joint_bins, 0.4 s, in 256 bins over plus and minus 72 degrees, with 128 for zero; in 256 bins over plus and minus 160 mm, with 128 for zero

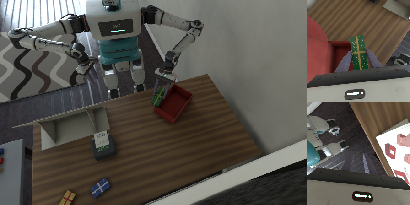R joints 109 63 -108 137 96 -79 17, 309 -212 153, 0 7 -100, 82 -57 -4, 36. L joints 85 59 -91 111 79 -59 14, 517 189 136, 35 -31 -88, -66 -75 0, 58. Torso joints 356. Base. Camera 1098 -35 1042, -50 16 -85, 25 97 3

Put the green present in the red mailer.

128 128 128 128 128 128 128 72 124 140 131 108 153 128 74 112 128 128 128 128
